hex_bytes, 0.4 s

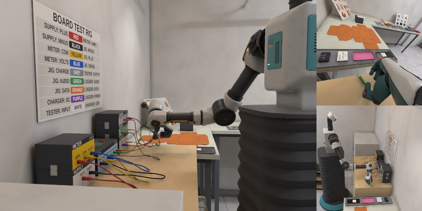R 1 293 1390, -26 94 23, 67 1 74, 12, tips 17 28 107, 17 66 108, 7 44 74, -10 41 66, -21 39 59. Base. Camera 1198, 0 8 100, 100 1 0

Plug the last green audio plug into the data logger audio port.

8148349D07D0805854E06800800800800800800800800800800800800800800800800800800
